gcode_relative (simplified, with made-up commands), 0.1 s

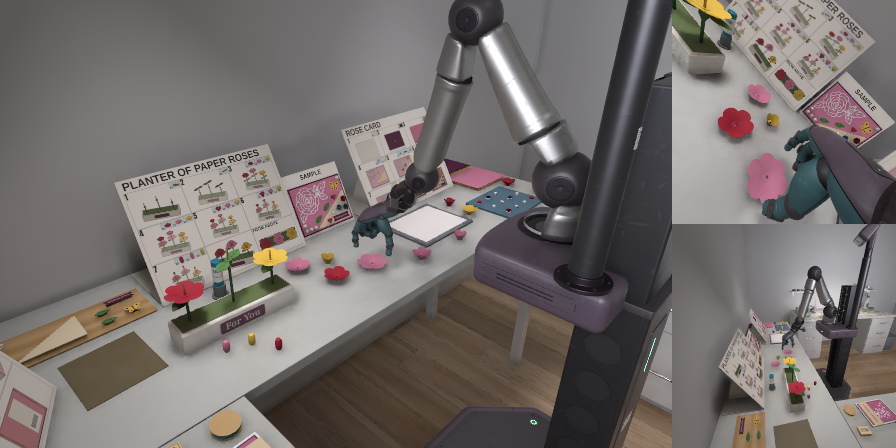R 452 117 53, 1 0 -100, 95 30 1, 51, tips 15 1 124, 15 92 125, 7 43 74, -10 40 66, -21 39 60. Base. Camera -281 906 645, 67 -60 -44, -68 -74 -2

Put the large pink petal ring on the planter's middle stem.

G91 G1 X0.0 Y0.2 Z-6.6 A0.0 B0.0 C0.0 S51.6
